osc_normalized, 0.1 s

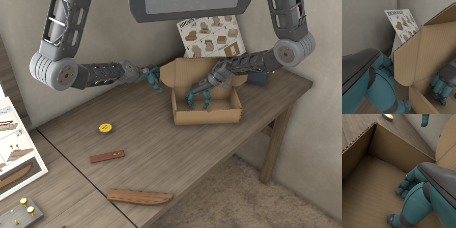R 214 -138 17, -1 0 -100, 30 95 0, 42, tips 16 18 124, 20 75 125, 4 75 125, -13 76 122. L 253 23 131, -4 -57 -82, -92 34 -19, 45, tips 15 -18 124, 21 -79 125, 4 -76 126, -12 -76 121. Base. Camera -913 240 966, 74 -17 -65, -21 -98 1

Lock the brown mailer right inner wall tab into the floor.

[0.000, 0.000, 0.000, 0.000, 0.000, 0.000, 0.14, 0.000, 0.000, 0.000, 0.000, 0.000, 0.000, 0.000, 0.000, 0.000, 0.000, 0.000, 0.000, -0.042, -0.016, -0.006, 0.000, 0.000, 0.000, 0.10, 0.000, 0.000, 0.000, 0.000, 0.000, 0.000, 0.000, 0.000, 0.000, 0.000, 0.000, 0.000, 0.000, 0.000, 0.000]
